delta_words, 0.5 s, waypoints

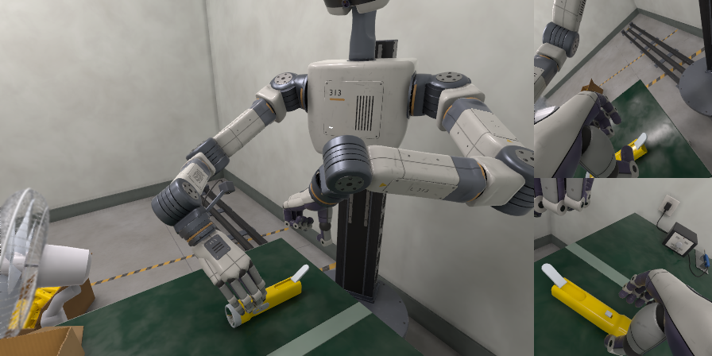R -61 448 501, 22 97 13, 66 -6 -74, 58, tips 15 10 124, 21 83 126, 4 83 125, -13 83 122, -28 86 109. L 75 372 562, 0 100 0, 49 0 -87, 21, tips 17 -22 107, 17 -72 108, 6 -44 74, -10 -40 66, -22 -39 59. Base. Camera 515, -2 39 92, 100 5 0

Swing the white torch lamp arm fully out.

R left 27 up 66 away 14 tipaway 0 open 1t500500500i500500500m500501500r500500500l500500500 L right 14 up 42 near 9 tipaway 0 open 1t500500500i500499500m500500500r500500500l501500499 B500500500
